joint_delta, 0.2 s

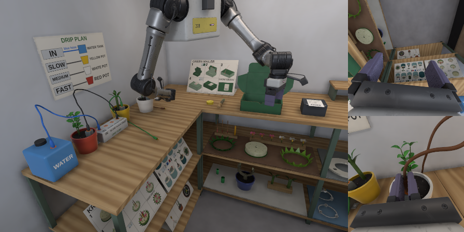R joints -16 20 -99 84 69 -91 68, -322 -112 140, -95 -32 -1, -32 95 0, 11. L joints 43 9 -64 85 42 -98 62, 478 -10 222, 0 0 -100, 0 -100 0, 94. Torso joints 600. Camera 755 -914 551, -66 63 -41, 71 70 -6

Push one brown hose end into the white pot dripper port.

R500500500501500500501519 L500500500499500501500500
